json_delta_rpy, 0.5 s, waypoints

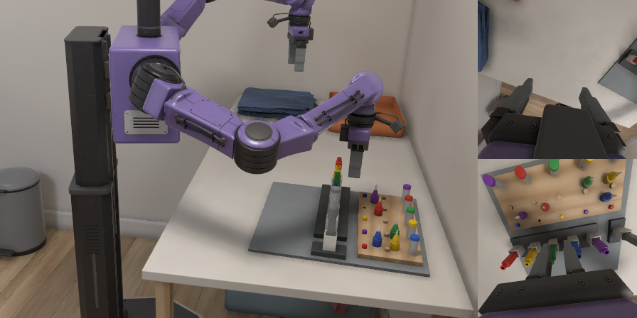R 564 -253 947, 0 1 -100, -31 -95 -1, 26. L 501 242 1102, 0 0 -100, 0 -100 0, 94. Base. Camera 115 -1522 1506, 11 92 -38, 99 -11 4

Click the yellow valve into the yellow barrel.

{"right": {"position": {"x": 31.0, "y": -31.7, "z": -70.9}, "rotation": {"roll": 0.0, "pitch": 0.1, "yaw": 0.0}}, "left": {"position": {"x": 0.4, "y": -0.2, "z": -0.2}}, "base": {"forward": 0.1, "left": 0.0, "turn_left": 0.0}}
